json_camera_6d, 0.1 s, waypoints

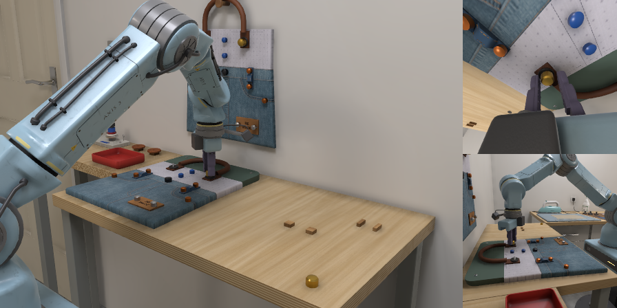R -51 40 1156, 1 96 27, -36 -25 90, 26. Camera 393, -1 -96 -27
{"arm": {"position": [-0.051, 0.040, 1.156], "rotation": [-0.935, 0.100, -0.341, -0.355, -0.249, 0.901], "gripper": 0.026}}

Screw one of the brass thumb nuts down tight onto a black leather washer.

{"arm": {"position": [-0.047, 0.038, 1.159], "rotation": [-0.740, 0.185, -0.647, -0.673, -0.194, 0.714], "gripper": 0.026}}
